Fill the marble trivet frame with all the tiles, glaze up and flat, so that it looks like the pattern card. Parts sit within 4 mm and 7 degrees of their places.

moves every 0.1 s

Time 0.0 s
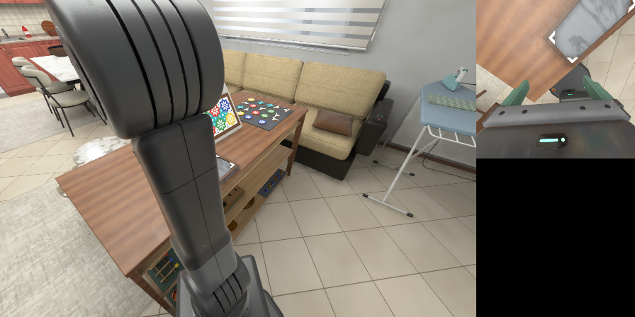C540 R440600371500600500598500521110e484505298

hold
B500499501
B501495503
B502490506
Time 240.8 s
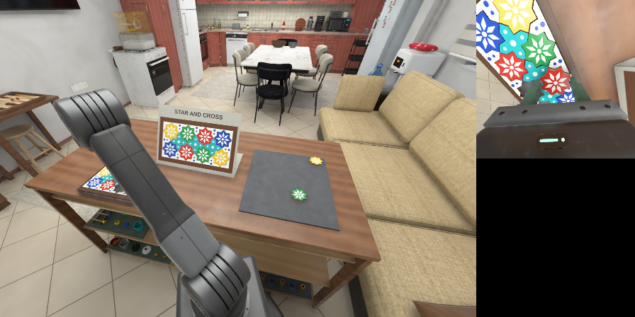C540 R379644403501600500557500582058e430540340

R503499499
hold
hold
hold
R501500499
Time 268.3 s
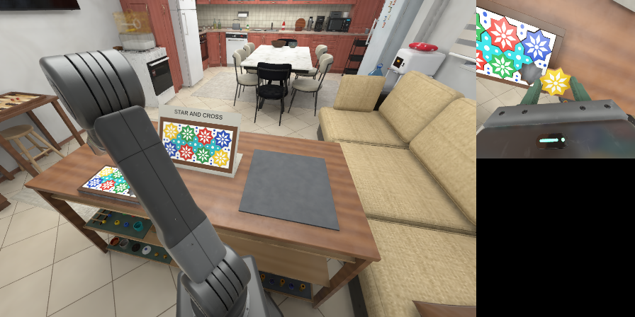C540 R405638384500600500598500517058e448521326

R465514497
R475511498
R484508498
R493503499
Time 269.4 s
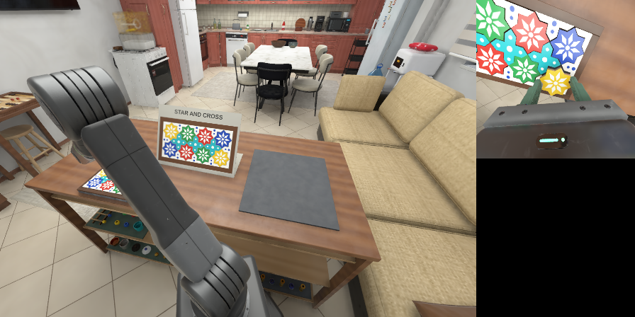C540 R392644383500600500598500518058e439526328

hold
hold
hold
R501500499
R500502499
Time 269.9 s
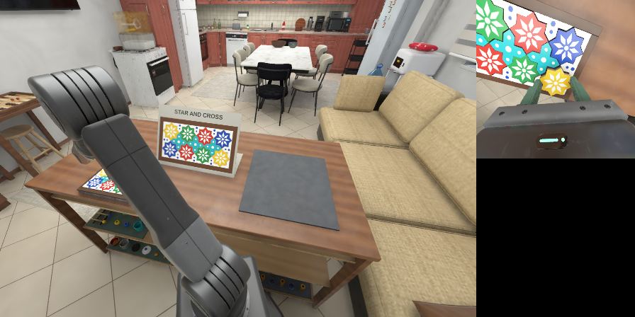C540 R393644383500600500598500518058e439526328

R500504500501501500500
R501503500
R501502499500500500500
R501502499
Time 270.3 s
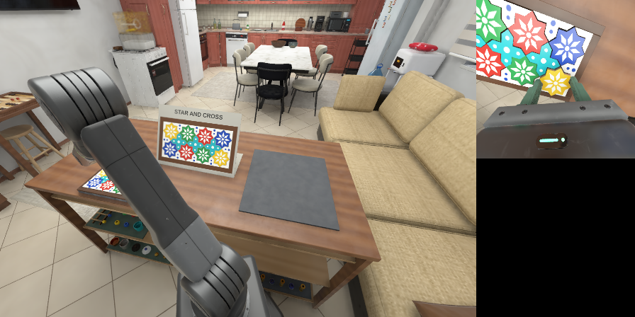C540 R392646383500600501599500517058e438527329

R501502500
R501502500
R501501499
R501500499
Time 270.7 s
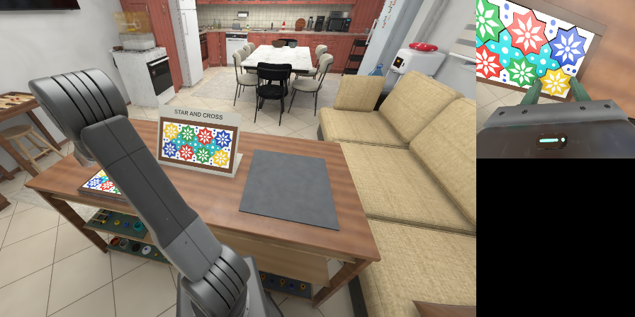C540 R392647383500600501599500517058e438528329

hold
hold
R501499499500500500510
R501499499500500500508
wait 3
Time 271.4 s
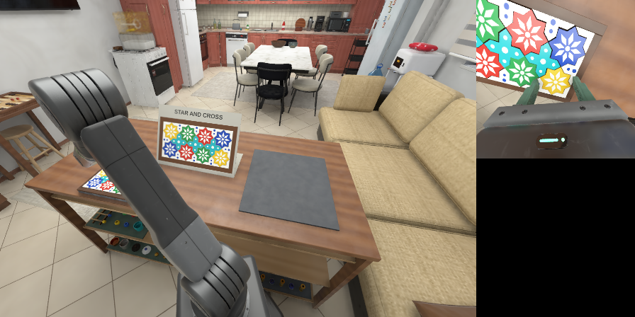C540 R392647383500600501599500517066e438528329

hold
hold
hold
R501489500
R501480500500500500540
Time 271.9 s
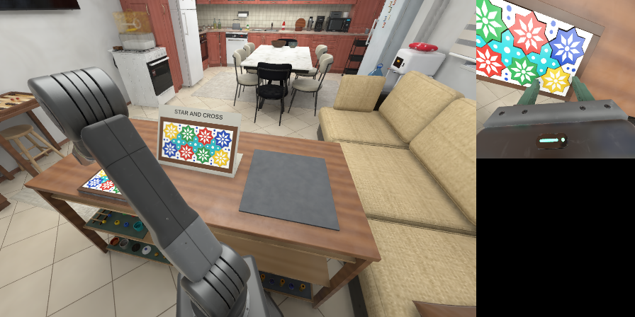C540 R392644383500600501599500517066e439527329

R499479500500500500540
R496481502500500500540
R494477503500500500540
R492471504500500500540
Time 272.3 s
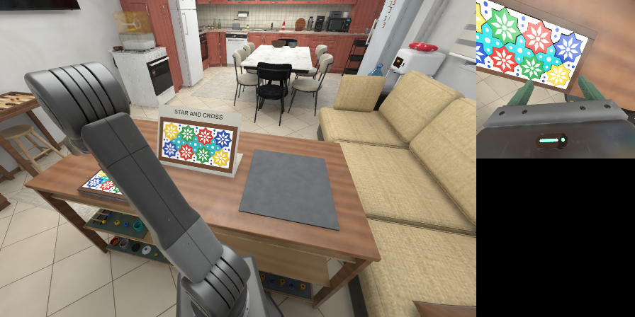C540 R390634384500600501599500517103e441525326

R490464505
R489460506
R489459507
R489460507
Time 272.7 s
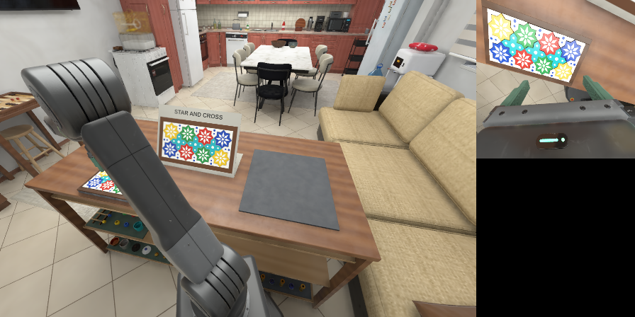C540 R385617387500600501599500517110e443523325

R490465505
R492471504
R494478503
R497486502
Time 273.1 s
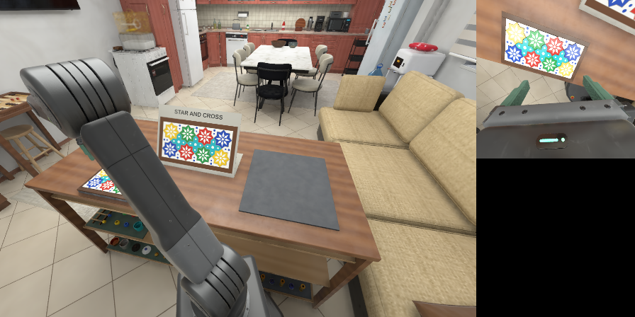C540 R381606389500600501599500517110e443523324

R499493501
hold
R501499499
hold
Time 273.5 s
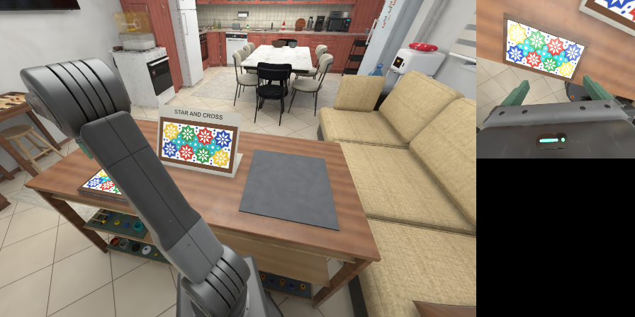C540 R381605389500600500599500517110e443523324

hold
hold
hold
hold
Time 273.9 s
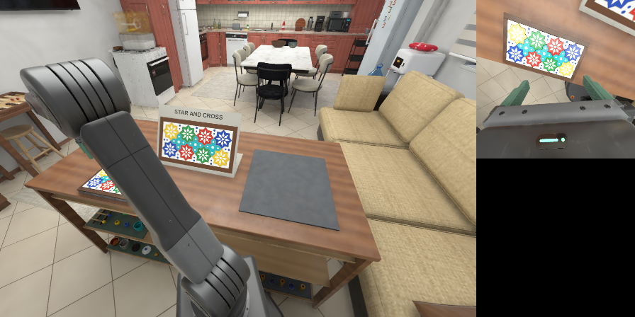C540 R381605389500600500599500517110e443523324

done
